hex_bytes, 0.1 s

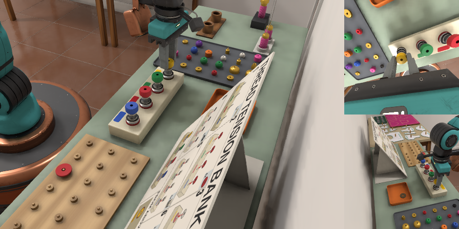R 1 452 694, 0 100 0, -51 0 -86, 28. Camera 536, 2 68 73, 100 -2 0

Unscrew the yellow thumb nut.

8008008008008008009C5
